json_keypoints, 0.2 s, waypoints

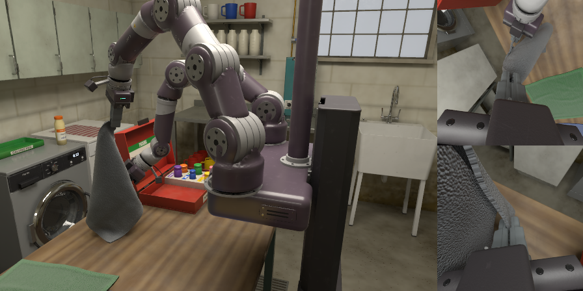R 577 -63 134, 63 40 -67, 61 -79 10, 6. L 523 -22 393, 29 -13 -95, -74 59 -31, 4. Base. Camera -116 814 623, 31 -91 -29, -94 -33 1
{"right": {"points": [502.2, -110.4, 214.6, 569.5, -52.6, 132.7, 585.2, -73.1, 135.4]}, "left": {"points": [487.8, -6.6, 507.2, 514.1, -14.6, 389.8, 532.0, -28.8, 397.2]}, "base": [0.0, 0.0, 0.000]}

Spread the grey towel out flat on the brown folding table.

{"right": {"points": [482.6, -104.8, 233.3, 554.6, -64.5, 145.5, 566.3, -80.7, 150.0]}, "left": {"points": [477.2, 11.2, 507.2, 504.1, 4.4, 390.0, 518.1, -8.7, 395.7]}, "base": [-0.1, -0.1, 0.000]}
